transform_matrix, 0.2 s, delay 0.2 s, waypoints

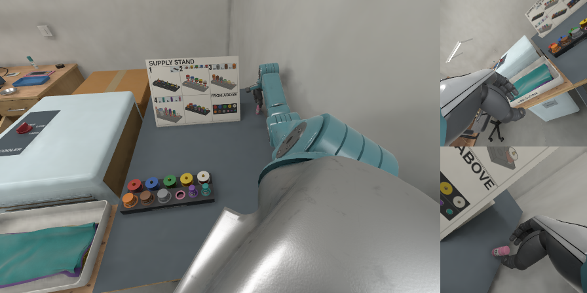R 328 -818 70, -16 -12 -98, 60 -80 0, 37, tips 15 21 124, 21 73 125, 4 73 125. L 418 218 147, 20 -14 -97, -80 55 -25, 32, tips 15 -23 124, 21 -70 125, 4 -70 125. Base. Head -59 46. Camera 110 -69 524, 36 -60 -72, -86 -51 0
right matrix: 0.780 0.605 -0.160 0.328 0.593 -0.796 -0.118 -0.818 -0.199 -0.003 -0.980 0.070; gripper: 0.037; thumb: 0.015 0.021 0.124; index: 0.021 0.073 0.125; middle: 0.004 0.073 0.125
left matrix: -0.567 -0.798 0.204 0.418 -0.824 0.549 -0.140 0.218 0.000 -0.247 -0.969 0.147; gripper: 0.032; thumb: 0.015 -0.023 0.124; index: 0.021 -0.070 0.125; middle: 0.004 -0.070 0.125
base: 0.000 0.000 0.000
head: -1.030 0.801

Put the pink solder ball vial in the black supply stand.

right matrix: 0.780 0.604 -0.160 0.327 0.593 -0.797 -0.118 -0.820 -0.199 -0.003 -0.980 0.064
left matrix: -0.567 -0.798 0.204 0.417 -0.824 0.549 -0.140 0.218 0.000 -0.247 -0.969 0.147; gripper: 0.031; index: 0.021 -0.071 0.125
head: -1.028 0.801
